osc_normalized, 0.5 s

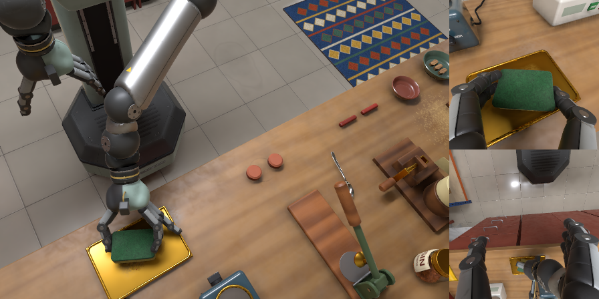R 429 -227 213, 0 0 -100, 0 100 0, 126, tips 0 -75 145, 23 74 147, 0 74 147, -23 74 147. L 730 -233 31, 71 -29 -65, -43 -90 -7, 85, tips 0 54 145, 23 -45 147, 0 -49 147, -23 -98 133. Camera 943 -241 849, -34 34 -88, 53 84 12

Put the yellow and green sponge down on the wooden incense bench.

[0.000, 0.000, 0.000, 0.000, 0.000, 0.000, -1.00, 0.000, 0.000, 0.000, 0.000, 0.000, 0.000, 0.000, 0.000, 0.000, 0.000, 0.000, 0.000, 0.072, 0.014, 0.024, 0.000, 0.000, 0.000, -0.10, 0.000, 0.000, 0.000, 0.000, 0.000, 0.000, 0.000, 0.000, 0.000, 0.000, 0.000, 0.000]
